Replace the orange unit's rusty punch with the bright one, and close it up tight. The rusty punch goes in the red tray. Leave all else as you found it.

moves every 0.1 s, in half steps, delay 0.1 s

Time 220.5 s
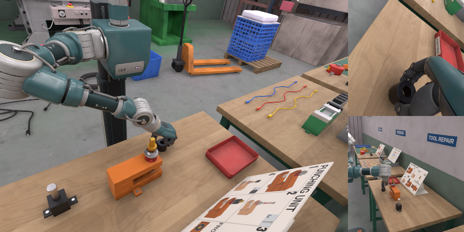C538 R507639380500600500590500544036t514521624i524572626m506572626r490543556l478542551e418553343

Rt500499500i500501500m500501500
Rt500499500i500502500m500502500
Rt500499500i500502500m500502500
Rt500498500i500503500m500503500
Rt501492500i500508500m500508500r500498504l500499503
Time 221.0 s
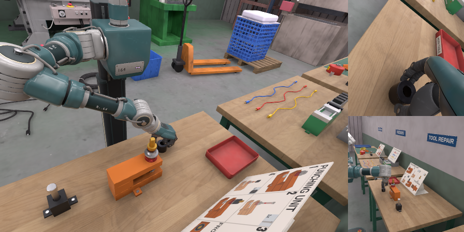C538 R507640380500600500590500544041t514519624i524575626m505575626r490543556l478542551e419554343

Rt501491500i500509500m501509500r500499503
Rm501506500r500498507l501498506
Rt500497500i499502500r500499504
Rr500500504l500500503
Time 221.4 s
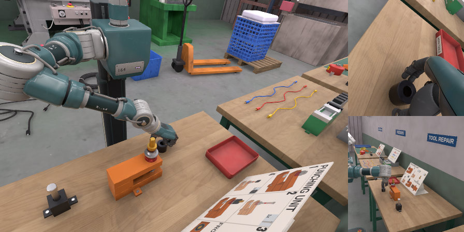C538 R507640380500600500590500544058t515510624i524584626m506584626r490541561l479540556e419554343

R502500504r500500502l500500502
Rm500500499r500500502l500500502
R503500502500502500500
Rr500499501
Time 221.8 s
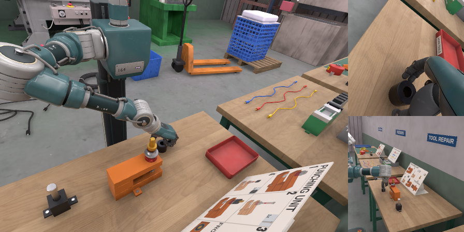C538 R507640380500600500590500544059t514510624i523583626m506584625r490541565l478539559e419554343

Rt501501500r500499501
R499498504
R499486504
R501470503
R501448503
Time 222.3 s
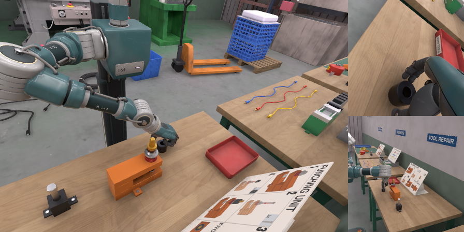C538 R507639380500600500590500543058t515510624i523583626m506584625r490540566l478539559e419553343

R501434503e481468506
R501440503e485470507
R501456503
R501478503
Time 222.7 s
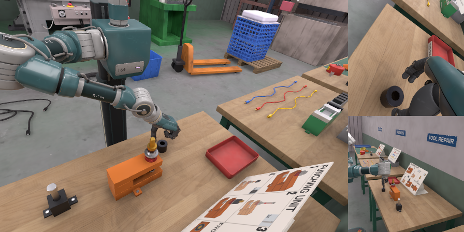C538 R507628380500600500590500543058t515510624i523583626m506584625r490540566l478539559e416547344

hold
hold
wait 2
Rt500497500i500503500m499495499
Rt500491501i497511501m499479490
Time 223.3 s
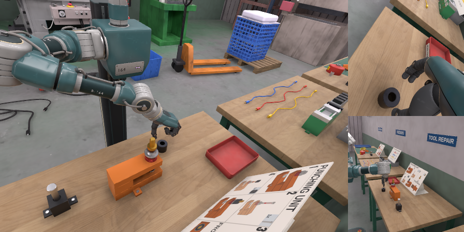C538 R507625380500600500590500543058t515510624i523583626m506584625r490540566l478539559e415546344

Rt500483500i494518499m499466472
Rt500482498i494517497m500468458
Rt500487498i495511497m501484465
Rm501495479
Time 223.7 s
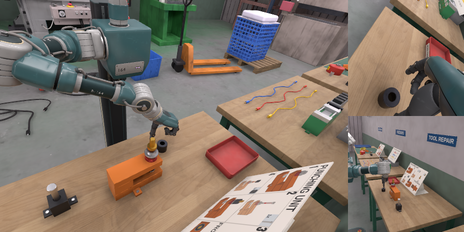C538 R507625380500600500590500543065t515495625i518601625m505549596r490540566l478539559e415546344

Rm500499491
hold
R501498503t500502501i499497501
R501486503496498499500t500508501i499492502
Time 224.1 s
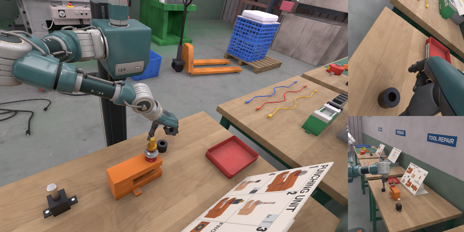C538 R507625380500600500590500543072t515488623i516606624m506544575r490540566l478539559e415546344

R500470500492498497500t500511501i500489501
R498444499487496491500t500513501i500488501
R496420499480492486500i500489500e465458515
R495400497474490485500i500488500e461448522
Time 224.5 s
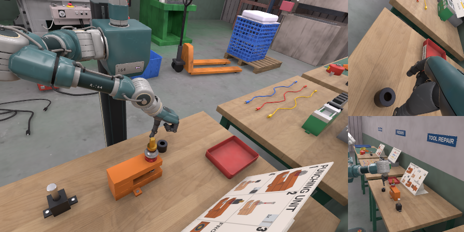C538 R507619379503600495589500545055t515499626i515594625m506544574r490540566l478539559e413543345

R495392494471490485500t500503498i500489500e457450524
R488400475468490483500t500508499i500489500e442468521
R482414451468490480500t500510500i500488500e429488519
R473446426468488480500t500511500i500493500e420516513
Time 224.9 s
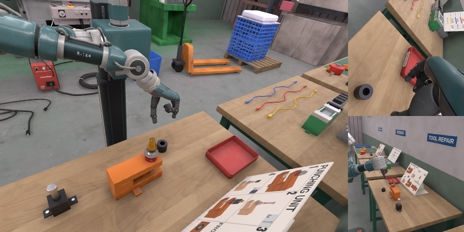C538 R506598376516596476586499551040t515507624i515580626m506544574r490540566l478539559e403533350

R469476411471488482500t500511500i500494500e421538509
R470500409474492485500t500510500
R477512421479494488500t500502500i500493499
R485520448487496494500t501514497i502482495m500500498r500500498l501500498
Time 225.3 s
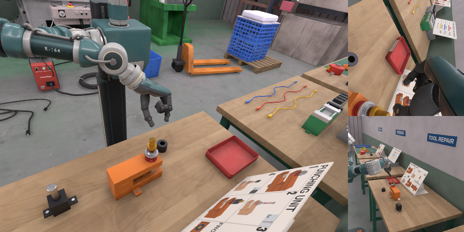C538 R500591358530586459582499557022t515520624i515571626m506544574r490540566l478539559e388539352

R492520473t500502500i499500500m501500500r500500501l501500500
R497514491t500508498i500496499m501500500r500501500
Rt500496501i499509502m500500501r500500501
R499500504t500497501l500500501
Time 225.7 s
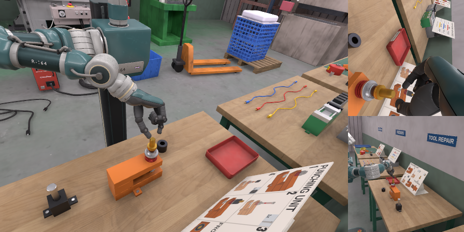C538 R498594350533583454581500559012t515527624i515564624m507544573r490540566l479539559e384544352

hold
hold
hold
R499504502
R497512501
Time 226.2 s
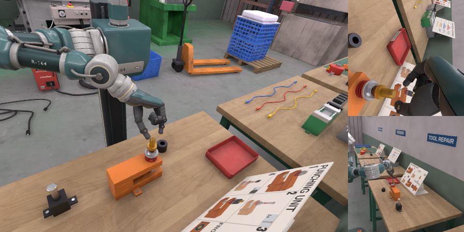C538 R498594350533583454581500559017t515524624i515569625m506544574r490540566l479539560e384544352

R494526501
R493534500
R496530499
R499520502t500504500i500498500
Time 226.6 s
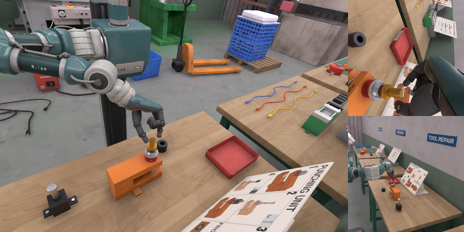C538 R497599349533583454581500559017t515524625i515569625m506544574r490540566l479539560e383546352

R502510504t500510500i500493500
R502504504t500506500i500491500
Rt500505499i500496499l500500499
Rt500502500i500499500l500499500
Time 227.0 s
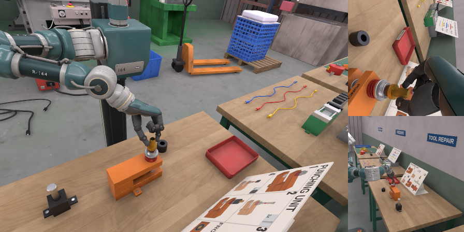C538 R497602349533583454581500559007t515531625i515563625m506544574r490540566l479539560e383547351

Rt500501500i500499500
Rt500506499i501493499m500500499r500500499l500500499
Rt501511496i502487496m500500497r500500497l501500497
R501500503t501513495i502486495
Rm500500497r500500497l501501497
Rt501514496i502486496m500500497r500500497l501500497
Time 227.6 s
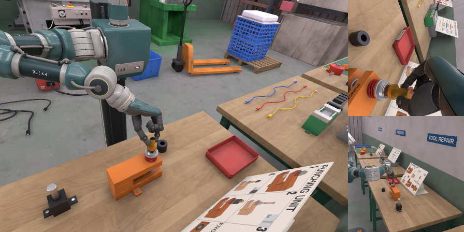C538 R497602349533583454581500559004t515533624i516561625m506544571r490540563l479539557e383547351

R501498503i502487496m500500497r500500497l500500498
R501492503m500500497r500500497l500500498e496496502
R499482502e497490505
R494470498498502499500m500500497r500501497l500501498
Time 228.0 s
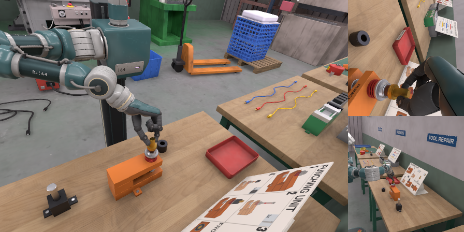C538 R496602349533583455581500559004t515533624i516561625m506544568r490540560l479539554e383547352

R484464491498506499500
R459474474500514500500m500500497l500501498
R436492456500522500500r499501499
R423508447500526500500
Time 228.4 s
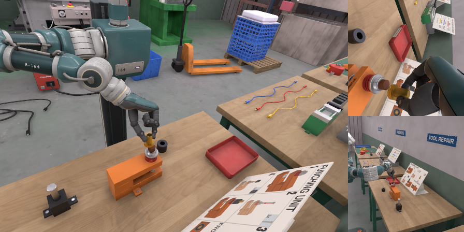C538 R493596346531582453584500555004t515533624i516561625m506544565r491541557l479540552e378547354

R427520450499526502500m500501498r499501499l500501499
R449546465499520502500
R472566484499512502500e479520512
R491568496i502486495r500502499e491514503
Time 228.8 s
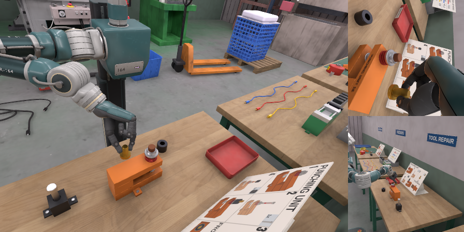C538 R478601336523582448592500540005t515533624i516561625m506545563r490542556l478541551e366555360

R499552502e499520497
R501538503
R499526504t501510497i502490497
R501512503t500503499i500497499
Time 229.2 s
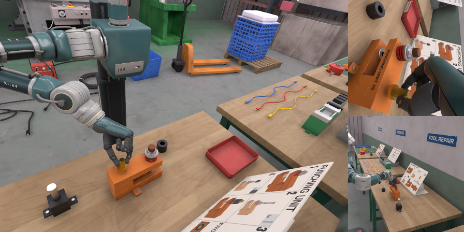C538 R476613334521583448592501538005t515533624i516560625m506545562r490543555l478542551e366558360

Rt500499500i500501500r500499500
R501500503t500499500i500501500
Rt500498500i500501500
Rt500498500i500502500
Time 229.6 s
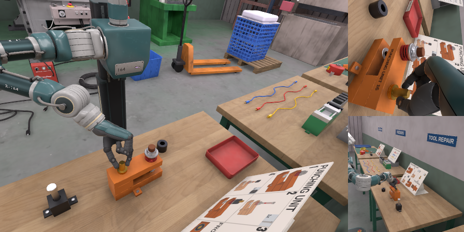C538 R476615334521582448592500538007t515531624i515562625m506545562r490542556l478542551e366558360

Rt500495500i500506500m500500502r500500502l500499501
Rt500492500i500508500m500497504r500499504l500499503
Rm500500505r500498507
Ri500504500m500500506l501499506
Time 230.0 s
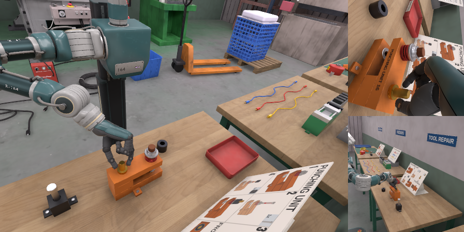C538 R476615334521582448592500538015t515526624i515568625m506544564r490542558l478541552e366558360

Rm500500506r500500504l501500504
Rt500501500i500499500m500500506r500501503l500500503
R502490504t500501500m500500504r500500502l500500502
R502476504r500500502
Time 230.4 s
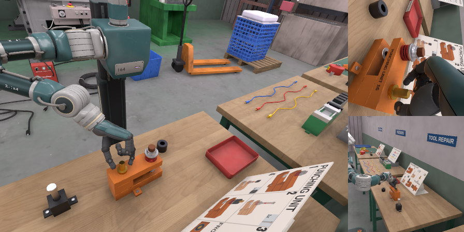C538 R476615334521582448592500538020t515522624i515571625m507543572r490541564l478540557e366558360

R501454503
R504438505500498500500r500500501
R522438518500492500500l501499501
R543450532500486500500
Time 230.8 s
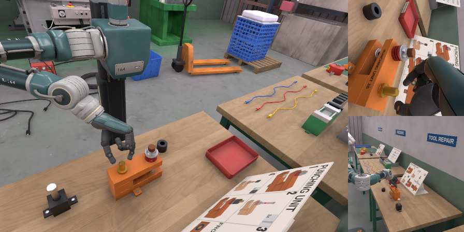C538 R476607335522582448592500539019t515523624i516570625m507544574r490541566l478540559e365557360

R563470546500478500500
R572488554500474500500e558468469
R566506553500476500500
R554514545500482500500
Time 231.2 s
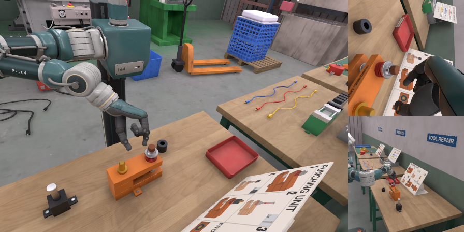C538 R488600343529582451586500551019t515523624i516570625m507544574r490540566l479539559e374551355

R536518529501490498500
R519516518
R506510509
hold
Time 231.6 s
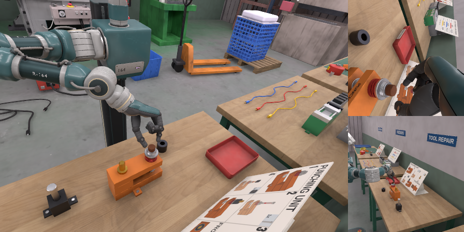C538 R497603349533583454581500558019t515523624i516570625m507544574r490540566l479539559e383549351

hold
hold
R501504503
R502510501
